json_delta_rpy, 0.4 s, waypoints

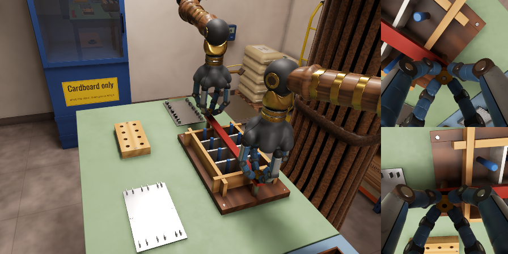R 420 -101 974, 0 0 -100, 75 66 0, 21, tips 0 -20 177, 20 1 177, -1 21 177, -20 0 177. L 419 243 960, 0 0 -100, -99 13 0, 21, tips 0 20 178, 21 0 179, 0 -21 178, -20 0 178. Base. Camera 829 722 1475, -32 -78 -53, -94 35 5

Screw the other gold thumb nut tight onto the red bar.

{"right": {"position": {"x": 0.0, "y": 0.3, "z": -1.3}, "rotation": {"roll": 0.1, "pitch": 0.0, "yaw": 0.0}, "grip": 0.03, "thumb": {"thumb_x": 1.0, "thumb_y": 28.0, "thumb_z": -19.0}, "index": {"index_x": -39.0, "index_y": 1.0, "index_z": -29.0}, "middle": {"middle_x": -1.4, "middle_y": -39.1, "middle_z": -28.3}, "ring": {"ring_x": 40.0, "ring_y": -1.0, "ring_z": -30.0}}, "left": {"position": {"x": -0.5, "y": 1.0, "z": 0.5}, "rotation": {"roll": 0.1, "pitch": 0.0, "yaw": 0.0}, "grip": 0.03, "thumb": {"thumb_x": 0.0, "thumb_y": -17.9, "thumb_z": -10.0}, "index": {"index_x": -25.0, "index_y": 1.0, "index_z": -15.0}, "middle": {"middle_x": 0.8, "middle_y": 27.0, "middle_z": -17.0}, "ring": {"ring_x": 22.9, "ring_y": 1.0, "ring_z": -13.9}}}
